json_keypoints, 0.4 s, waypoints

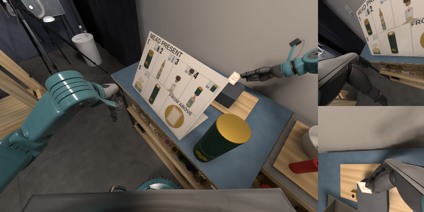R 607 -426 120, 24 92 -30, 33 -37 -87, 0, tips 15 42 123, 17 54 124, 7 45 64. L 433 159 124, 0 0 -100, -100 0 0, 96, tips 15 12 123, 21 -106 124, 4 -106 125. Base. Camera 162 -1 498, 58 -1 -81, -2 -100 0
{"right": {"points": [578.4, -536.3, 156.1, 604.1, -421.9, 128.7, 610.7, -429.3, 111.3], "thumb": [15.2, 42.0, 123.1], "index": [16.5, 54.4, 124.4], "middle": [6.6, 44.6, 64.1]}, "left": {"points": [432.6, 159.3, 244.0, 374.6, 159.2, 124.0, 490.6, 159.3, 124.0], "thumb": [15.2, 12.0, 123.1], "index": [21.2, -105.7, 124.2], "middle": [4.1, -106.2, 125.3]}, "base": [0.0, 0.0, 0.000]}

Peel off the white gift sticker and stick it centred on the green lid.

{"right": {"points": [578.8, -535.5, 176.3, 604.2, -421.8, 145.8, 610.4, -429.6, 128.5], "thumb": [16.3, 47.0, 121.2], "index": [16.8, 49.2, 122.4], "middle": [6.6, 44.6, 63.9]}, "base": [0.1, 0.0, 0.000]}
